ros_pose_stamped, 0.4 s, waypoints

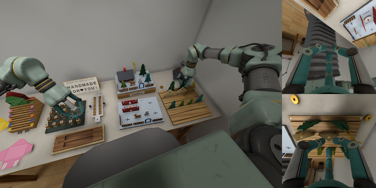R 488 -504 111, -10 1 -99, -58 -81 5, 25, tips 0 -20 146, 18 10 147, -18 10 147. L 398 157 244, -43 -36 -83, 86 -44 -25, 14, tips 0 15 147, 13 -7 146, -13 -7 147. Base. Head -20 52. Camera 97 -27 671, 58 -21 -79, -34 -94 0
right_pose: {position: {x: 0.4875, y: -0.5045, z: 0.1110}, orientation: {x: 0.951, y: -0.305, z: -0.050, w: 0.012}}
right_gripper: {position: 0.0250}
right_thumb: {thumb_x: 0.0000, thumb_y: -0.0202, thumb_z: 0.1464}
right_index: {index_x: 0.0180, index_y: 0.0103, index_z: 0.1467}
right_middle: {middle_x: -0.0177, middle_y: 0.0105, middle_z: 0.1466}
left_pose: {position: {x: 0.3984, y: 0.1573, z: 0.2439}, orientation: {x: 0.798, y: 0.527, z: -0.290, w: 0.033}}
left_gripper: {position: 0.0144}
left_thumb: {thumb_x: 0.0000, thumb_y: 0.0154, thumb_z: 0.1465}
left_index: {index_x: 0.0132, index_y: -0.0074, index_z: 0.1465}
left_middle: {middle_x: -0.0130, middle_y: -0.0073, middle_z: 0.1466}
base: {forward: 0.0000, left: 0.0000, turn_left: 0.000}
head: {pan: -0.349, tilt: 0.907}

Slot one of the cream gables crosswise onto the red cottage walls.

right_pose: {position: {x: 0.4863, y: -0.5028, z: 0.1053}, orientation: {x: 0.951, y: -0.305, z: -0.049, w: 0.012}}
right_gripper: {position: 0.0245}
right_thumb: {thumb_x: 0.0000, thumb_y: -0.0199, thumb_z: 0.1461}
right_index: {index_x: 0.0173, index_y: 0.0103, index_z: 0.1460}
right_middle: {middle_x: -0.0176, middle_y: 0.0105, middle_z: 0.1466}
left_pose: {position: {x: 0.3985, y: 0.1570, z: 0.2439}, orientation: {x: 0.798, y: 0.527, z: -0.290, w: 0.033}}
left_thumb: {thumb_x: 0.0000, thumb_y: 0.0160, thumb_z: 0.1462}
left_index: {index_x: 0.0135, index_y: -0.0075, index_z: 0.1467}
left_middle: {middle_x: -0.0132, middle_y: -0.0075, middle_z: 0.1468}
base: {forward: 0.0000, left: -0.0001, turn_left: 0.000}
